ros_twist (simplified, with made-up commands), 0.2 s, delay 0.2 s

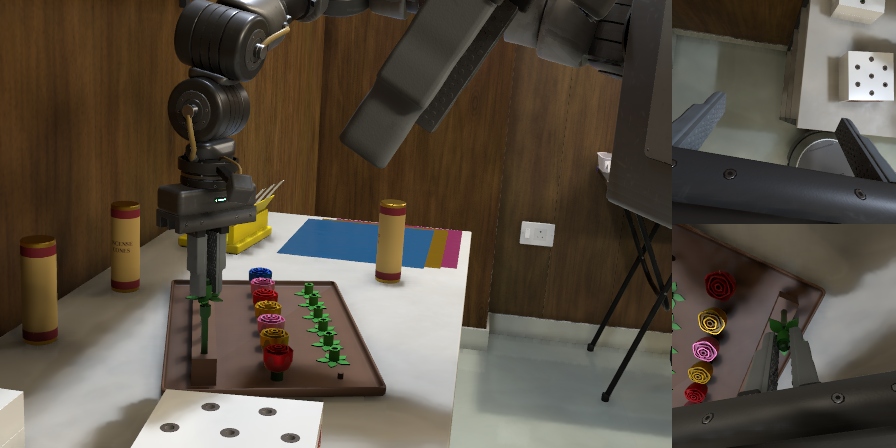R 561 -304 128, 0 0 -100, 83 56 0, 13. L 509 312 409, 45 -22 -87, -45 -89 0, 110. Base. Camera 617 683 451, -20 -95 -24, -98 19 6

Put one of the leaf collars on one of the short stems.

right_twist: {linear: {x: 0.001, y: 0.000, z: -0.009}, angular: {x: 0.00, y: 0.00, z: 0.00}}
right_gripper: {position: 0.024}
left_twist: {linear: {x: 0.000, y: 0.000, z: 0.000}, angular: {x: 0.00, y: 0.00, z: 0.00}}
left_gripper: {position: 0.110}
cmd_vel: {linear: {x: 0.000, y: 0.000}, angular: {z: 0.00}}
